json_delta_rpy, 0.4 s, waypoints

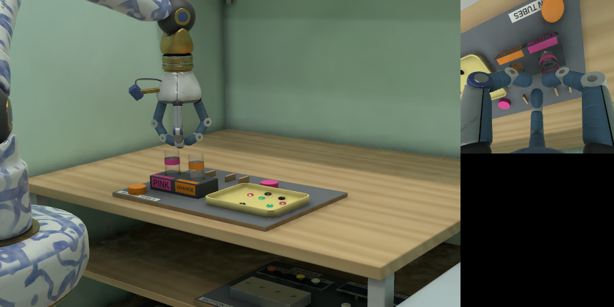R 533 132 96, 0 1 -100, 68 73 1, 16, tips 0 -16 132, 14 8 132, -14 8 132. Base. Camera -382 -1025 406, 65 72 -22, 74 -67 -3

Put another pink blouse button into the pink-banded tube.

{"arm": {"position": {"x": 29.8, "y": -94.4, "z": -15.8}, "rotation": {"roll": 0.1, "pitch": 0.2, "yaw": -28.7}, "grip": 0.13, "thumb": {"thumb_x": 0.0, "thumb_y": -0.9, "thumb_z": 0.0}, "index": {"index_x": 1.0, "index_y": 1.0, "index_z": 0.0}, "middle": {"middle_x": -1.0, "middle_y": 0.3, "middle_z": 0.0}}}
